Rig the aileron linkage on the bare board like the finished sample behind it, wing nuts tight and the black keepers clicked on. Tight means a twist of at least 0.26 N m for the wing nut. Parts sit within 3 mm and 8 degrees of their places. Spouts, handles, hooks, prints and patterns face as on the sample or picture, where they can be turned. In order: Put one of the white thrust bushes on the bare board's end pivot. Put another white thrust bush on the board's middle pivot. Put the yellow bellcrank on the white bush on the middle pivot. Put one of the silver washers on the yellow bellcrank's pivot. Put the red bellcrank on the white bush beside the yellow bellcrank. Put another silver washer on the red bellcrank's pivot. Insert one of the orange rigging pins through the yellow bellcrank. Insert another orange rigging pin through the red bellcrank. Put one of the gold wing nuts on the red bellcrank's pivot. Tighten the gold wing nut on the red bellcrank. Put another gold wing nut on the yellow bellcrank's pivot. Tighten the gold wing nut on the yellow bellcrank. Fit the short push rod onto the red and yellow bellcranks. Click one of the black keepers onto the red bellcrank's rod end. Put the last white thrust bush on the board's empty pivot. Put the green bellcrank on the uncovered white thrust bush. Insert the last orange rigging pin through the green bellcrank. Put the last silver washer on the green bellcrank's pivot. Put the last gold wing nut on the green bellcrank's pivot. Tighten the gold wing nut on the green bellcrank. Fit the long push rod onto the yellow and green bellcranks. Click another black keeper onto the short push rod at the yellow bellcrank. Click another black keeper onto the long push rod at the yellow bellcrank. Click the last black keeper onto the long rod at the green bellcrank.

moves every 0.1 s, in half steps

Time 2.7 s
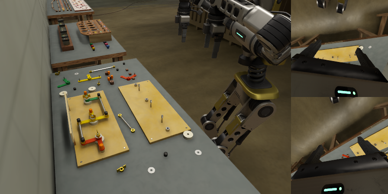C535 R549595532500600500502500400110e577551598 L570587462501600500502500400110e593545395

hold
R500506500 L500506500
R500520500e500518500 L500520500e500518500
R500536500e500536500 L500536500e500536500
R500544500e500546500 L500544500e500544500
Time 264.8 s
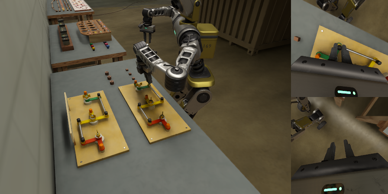C535 R501635629500600500409500542028e553589678 L503644494522597514555500416014e528600425

L500512500
L500516500
L500512500
L500508500
hold
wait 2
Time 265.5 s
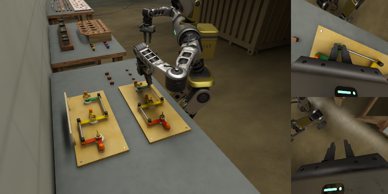C535 R501635630500600500409500542028e553589678 L503646494521597514554500416014e528600425

L500516500
L502524501
L504534501
L506540502
L506542502
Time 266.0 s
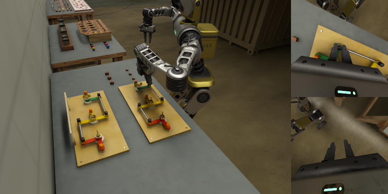C535 R501635630500600500409500542028e553589678 L503647494520597514555501416014e529600424

hold
L496500499500500500500
hold
R498498499
hold
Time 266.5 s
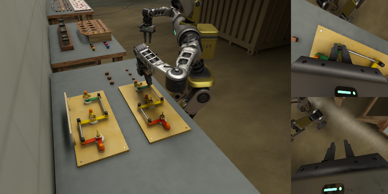C535 R501635630500600500409500542028e553590678 L503647494521597514554501416014e528601425

hold
L498496499
L498494499
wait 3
L496498499
L496500499498500499514
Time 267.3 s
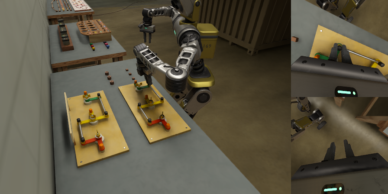C535 R501635629500600500409500542028e553589678 L503647494521597514554500416014e528600425

hold
L498500499
hold
hold
hold
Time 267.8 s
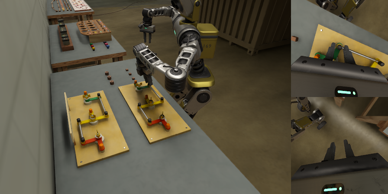C535 R501635629500600500409500542028e553589678 L503647494521597514554500416028e528601425

L500486500
L501470498
L499444497
L494426492499500502500
L478422477499500504500
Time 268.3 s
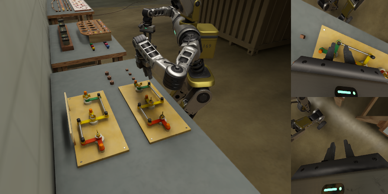C535 R501635629500600500409500542028e553589678 L502636493521597514555500416028e527598425

L462432459496500505500
L441456439495500507500
L429480424492500510500
L425494418492500510500
L423498417492500510500
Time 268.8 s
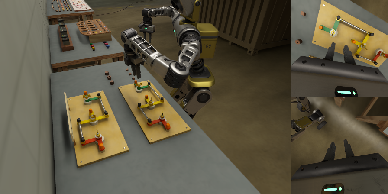C535 R501635629500600500409500542028e553589678 L485625475513599509554500416028e528595424

L423502417492500512500e500494500
L423502417492500512500e495494502
L423502417492500512500e493494502
L424502420492500512500e487500506
L434502430492500512500
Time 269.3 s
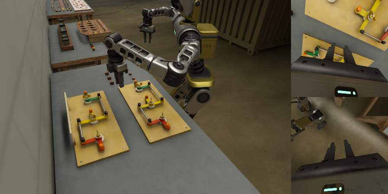C535 R501635629500600500409500542028e553589678 L465625453503600503555500416028e526594425

L447502445493500508500
L468502465496500505500
L484502486
L495502496
L498502499
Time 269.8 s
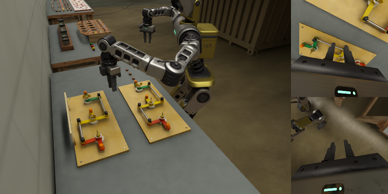C535 R501635629500600500409500542028e553589678 L459626447500600501555500416028e524594426

hold
hold
hold
hold
hold
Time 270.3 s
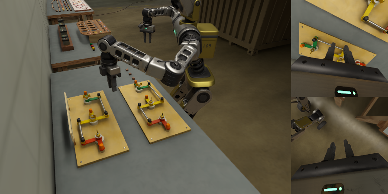C535 R501635629500600500409500542028e553589678 L459626447500600500555500416028e524594426

hold
hold
hold
hold
hold
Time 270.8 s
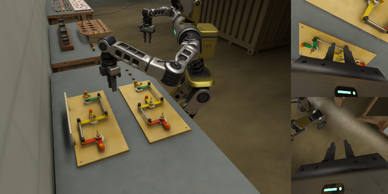C535 R501635629500600500409500542028e553589678 L459626447500600500555500416028e524594426

done
